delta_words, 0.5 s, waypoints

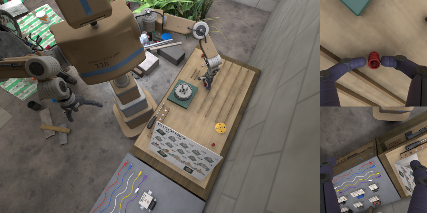R -382 687 263, 0 100 0, 88 0 48, 126, tips 0 -74 146, 0 74 147. L 318 1097 638, 0 100 1, -25 -1 97, 22, tips 0 19 130, 0 -19 130. Base. Camera 1961, -4 92 39, 100 4 0

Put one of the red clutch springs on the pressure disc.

R right 0 L close 5t500499499i500505499
